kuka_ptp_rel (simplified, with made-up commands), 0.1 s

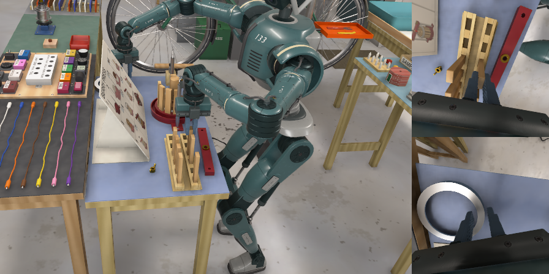R joints 93 42 -114 66 -79 71 -87, 564 -340 45, 0 0 -100, -95 -32 0, 28. L joints 92 56 -95 125 89 -86 -22, 367 202 119, 0 0 -100, -100 2 0, 11. Torso joints 387. Base. Camera 598 1235 872, -22 -78 -59, -98 20 9

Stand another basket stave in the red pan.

R: PTP_REL {A1 0.20, A2 0.03, A3 0.03, A4 0.06, A5 0.04, A6 0.22, A7 0.01}
L: PTP_REL {A1 3.52, A2 -0.06, A3 -0.20, A4 -0.20, A5 3.19, A6 -1.12, A7 -0.23}
L: GRIP(0.0)
SET_torso({t1 -2.0})
